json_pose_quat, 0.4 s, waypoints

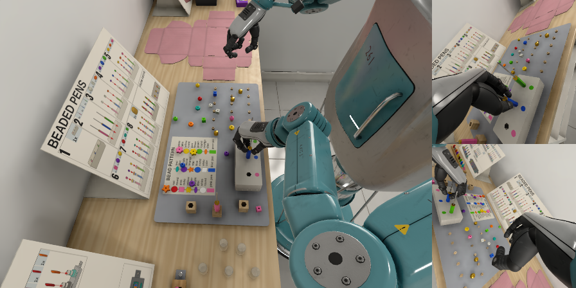R 388 -209 212, 0 0 -100, 87 50 0, 15, tips 17 26 106, 17 68 108, 6 44 74. L 358 42 97, 0 0 -100, -86 51 0, 8, tips 15 -36 124, 24 -58 125, 6 -60 125. Base. Camera 438 398 660, 2 -55 -84, -100 -3 -1
{"right": {"position": [0.388, -0.209, 0.212], "rotation": [0.001, 0.501, 0.865, 0.000], "gripper": 0.015, "thumb": [0.017, 0.026, 0.106], "index": [0.017, 0.068, 0.108], "middle": [0.006, 0.044, 0.074]}, "left": {"position": [0.358, 0.042, 0.097], "rotation": [0.001, -0.494, 0.870, 0.000], "gripper": 0.008, "thumb": [0.015, -0.036, 0.124], "index": [0.024, -0.058, 0.125], "middle": [0.006, -0.060, 0.125]}, "base": [0.000, 0.000, 0.000]}

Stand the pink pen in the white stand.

{"right": {"position": [0.387, -0.209, 0.213], "rotation": [0.001, 0.504, 0.864, 0.000], "gripper": 0.014, "index": [0.017, 0.069, 0.108], "middle": [0.006, 0.044, 0.075]}, "left": {"position": [0.359, 0.041, 0.098], "rotation": [0.002, -0.494, 0.869, -0.001], "gripper": 0.019, "thumb": [0.015, -0.030, 0.124], "index": [0.024, -0.065, 0.125], "middle": [0.006, -0.064, 0.125]}}
